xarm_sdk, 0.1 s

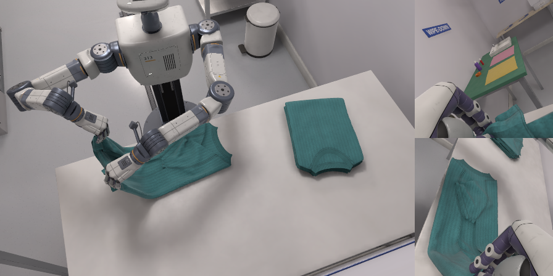R 403 -292 261, 4 -20 -98, 28 94 -18, 0, tips 13 39 125, 25 48 125, 4 50 125, -13 47 122, -28 49 109. L 599 -265 261, 6 -43 -90, -31 85 -42, 0, tips 14 -39 125, 20 -54 126, 4 -53 127, -13 -47 122, -28 -49 109. Base. Camera 1085 -11 1333, -45 9 -89, 26 97 -4
right.set_servo_cartesian([403.1, -292.2, 260.6, -169.7, 5.4, 164.2])
right.set_gripper_position(0)
right.move_thumb(12.9, 39.0, 124.7)
right.move_index(24.9, 47.5, 124.8)
right.move_middle(3.6, 50.4, 125.3)
right.move_ring(-12.7, 47.4, 121.9)
right.move_little(-27.8, 48.9, 108.7)
left.set_servo_cartesian([599.3, -264.5, 260.6, -154.8, -4.5, -162.2])
left.set_gripper_position(3)
left.move_thumb(14.4, -38.6, 124.9)
left.move_index(20.5, -54.4, 126.1)
left.move_middle(4.0, -53.4, 126.6)
left.move_ring(-12.9, -47.3, 122.0)
left.move_little(-27.9, -48.7, 109.4)
base.move(0.0, 0.0, 0.0)

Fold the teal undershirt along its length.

right.set_servo_cartesian([400.2, -267.6, 270.8, -169.3, 5.5, 164.2])
right.move_thumb(17.7, 62.7, 115.2)
right.move_index(19.5, 36.7, 120.4)
right.move_middle(4.4, 43.6, 122.0)
right.move_ring(-12.7, 47.7, 121.9)
right.move_little(-27.7, 48.9, 108.8)
left.set_servo_cartesian([596.2, -240.8, 270.3, -153.8, -4.6, -162.4])
left.set_gripper_position(0)
left.move_thumb(17.9, -63.2, 114.6)
left.move_index(19.8, -41.0, 120.8)
left.move_middle(4.5, -45.0, 122.5)
left.move_ring(-12.8, -47.7, 121.8)
left.move_little(-27.8, -49.5, 109.4)
